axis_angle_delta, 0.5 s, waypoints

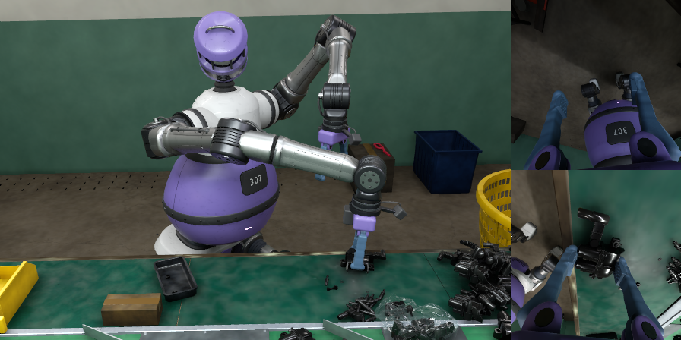R 645 -140 773, -5 -4 -100, 57 -82 0, 58. L 444 28 881, 0 0 -100, 0 -100 0, 100. Camera 1154 -986 1405, -65 65 -39, 71 70 -2

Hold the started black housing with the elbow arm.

right position: 0.0 0.0 1.7; rotation: 0.49 -0.62 0.61 0.1; gripper: 4.5
left position: -0.2 -1.5 -0.5; rotation: -0.89 -0.30 0.34 6.6; gripper: 6.0
